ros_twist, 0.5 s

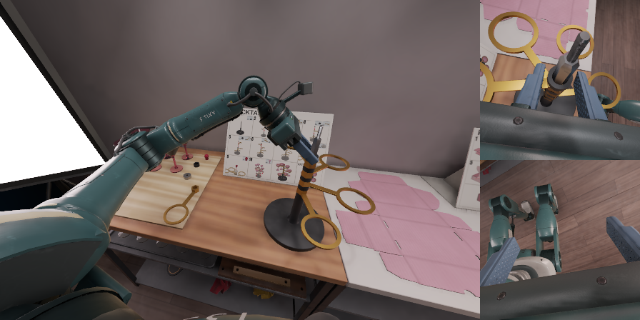R 215 -250 306, 0 0 -100, 0 -100 0, 110. L 494 21 281, 15 -73 -67, -98 -21 0, 37. Base. Head 25 34. Camera 109 38 496, 75 35 -56, 43 -90 0

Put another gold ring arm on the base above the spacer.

right_twist: {linear: {x: 0.000, y: 0.000, z: 0.000}, angular: {x: 0.00, y: 0.00, z: 0.00}}
right_gripper: {position: 0.110}
left_twist: {linear: {x: -0.021, y: 0.141, z: 0.025}, angular: {x: 0.00, y: 0.00, z: 0.37}}
left_gripper: {position: 0.037}
cmd_vel: {linear: {x: 0.000, y: 0.000}, angular: {z: 0.000}}
head: {pan: 0.00, tilt: 0.00}
